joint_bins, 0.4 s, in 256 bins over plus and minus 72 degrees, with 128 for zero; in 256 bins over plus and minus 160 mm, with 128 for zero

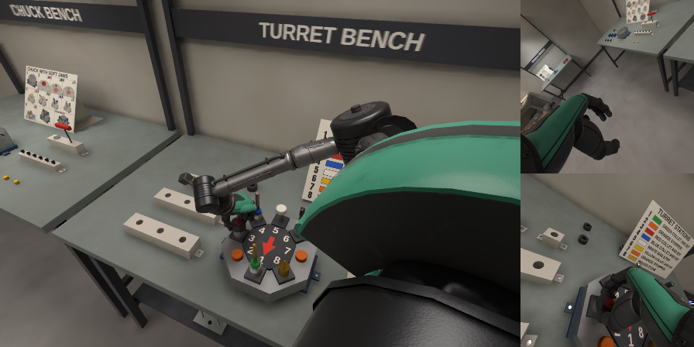R joints 66 64 -97 99 46 -89 139, 412 -407 116, 4 1 -100, -2 -100 -1, 30, tips 16 22 124, 24 65 125, 7 71 126, -10 42 56, -22 42 51. L joints 85 87 -66 109 82 -74 23, 455 406 448, -1 0 -100, -100 -1 1, 43, tips 15 -17 125, 24 -76 125, 6 -76 125, -10 -41 66, -22 -39 59. Torso joints 426. Base. Head -51 38. Camera 57 -67 678, 49 -61 -62, -78 -63 0

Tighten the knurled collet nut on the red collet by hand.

128 128 128 128 128 129 127 41 128 128 128 128 128 128 128 128 128 128 128 128 128 128 128 128 128 128 128 128 128 128 115 128 128 128 128 128 128 128 128 128 128 128 128 128 128 128 128 128 128 128 128 128
